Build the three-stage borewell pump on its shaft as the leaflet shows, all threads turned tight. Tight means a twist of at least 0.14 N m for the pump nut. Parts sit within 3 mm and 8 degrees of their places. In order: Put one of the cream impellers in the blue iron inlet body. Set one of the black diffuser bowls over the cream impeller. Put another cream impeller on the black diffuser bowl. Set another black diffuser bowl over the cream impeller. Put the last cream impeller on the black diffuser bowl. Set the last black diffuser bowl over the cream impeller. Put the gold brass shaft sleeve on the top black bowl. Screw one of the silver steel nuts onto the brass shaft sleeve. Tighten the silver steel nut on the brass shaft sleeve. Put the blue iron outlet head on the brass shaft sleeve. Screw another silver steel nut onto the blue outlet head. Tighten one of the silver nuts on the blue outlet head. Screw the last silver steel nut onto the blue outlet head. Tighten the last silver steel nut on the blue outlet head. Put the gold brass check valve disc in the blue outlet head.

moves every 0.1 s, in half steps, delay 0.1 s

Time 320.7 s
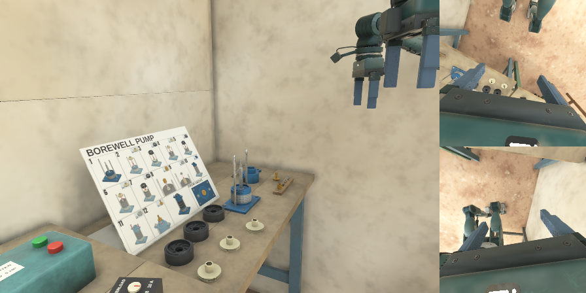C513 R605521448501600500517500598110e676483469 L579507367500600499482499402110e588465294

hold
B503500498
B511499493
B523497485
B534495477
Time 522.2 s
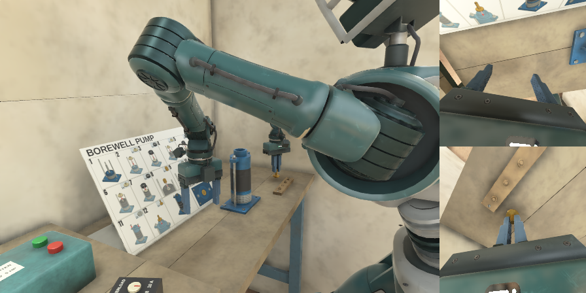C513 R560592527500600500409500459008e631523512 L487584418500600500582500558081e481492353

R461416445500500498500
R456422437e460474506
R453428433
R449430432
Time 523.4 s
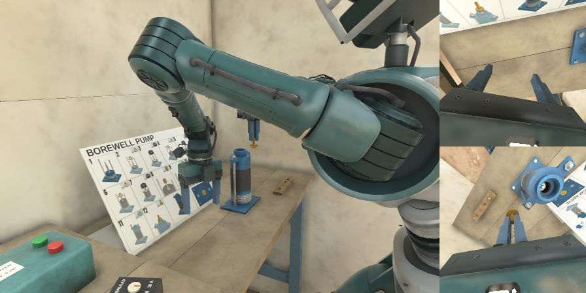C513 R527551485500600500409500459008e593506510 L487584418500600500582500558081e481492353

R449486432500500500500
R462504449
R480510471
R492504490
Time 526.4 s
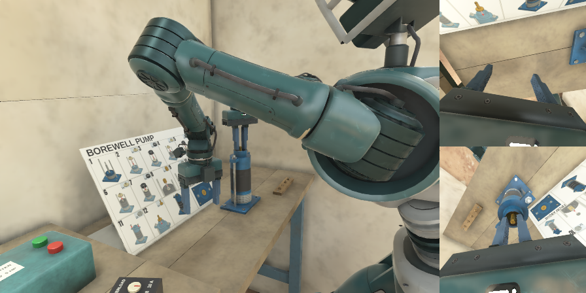C513 R517555472500600500409500459018e581507507 L487584418500600500582500558081e481492353

R535426526
R554428542500502500540
R565438551500502500540
R572454556500500500540
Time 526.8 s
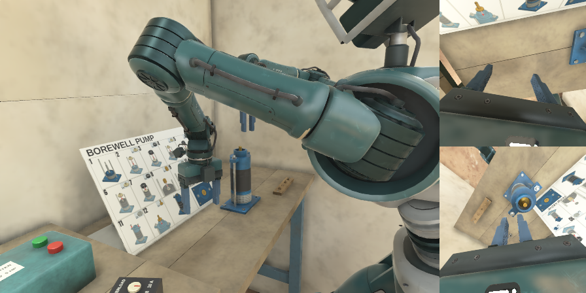C513 R525541478500600500408500460024e589502508 L487584418500600500582500558081e481492353

R577470561
R570492556e579512515
R551520539e561514509
R530530523
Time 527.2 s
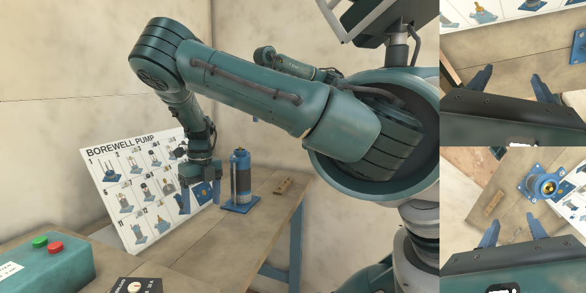C513 R541537490499600500409499459060e609504512 L487584418500600500582500558081e481492353

R512518511
hold
hold
hold
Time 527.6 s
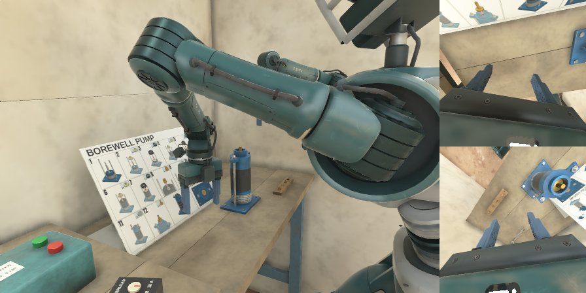C513 R543540491500600500409500459060e611505513 L487584418500600500582500558081e481492353

hold
hold
hold
hold
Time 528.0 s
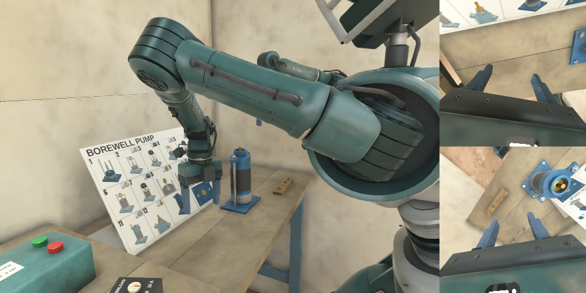C513 R543540491500600500409500459060e611505513 L487584418500600500582500558081e481492353

hold
hold
hold
hold
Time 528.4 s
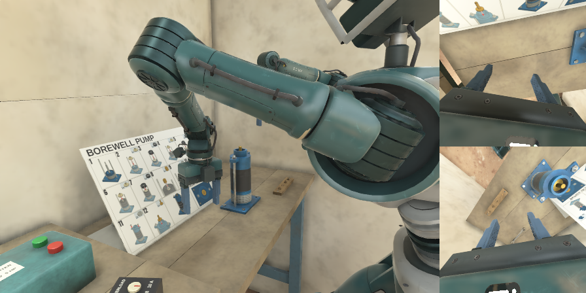C513 R543540491500600500409500459060e611505513 L487584418500600500582500558081e481492353

done
